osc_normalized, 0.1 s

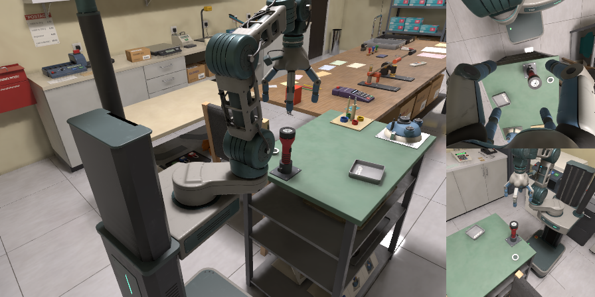R 391 -119 346, 0 0 -100, 86 51 0, 130, tips 0 -74 158, 76 0 158, 0 76 158, -76 0 158. Base. Camera -414 -586 690, 62 60 -49, 67 -74 -6

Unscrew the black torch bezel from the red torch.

[0.035, 0.020, -0.022, 0.000, 0.002, -0.325, -0.38, 0.000, 0.023, 0.000, -0.021, 0.000, 0.000, 0.000, -0.021, 0.000, 0.021, 0.000, 0.000, 0.000, 0.000, 0.000]
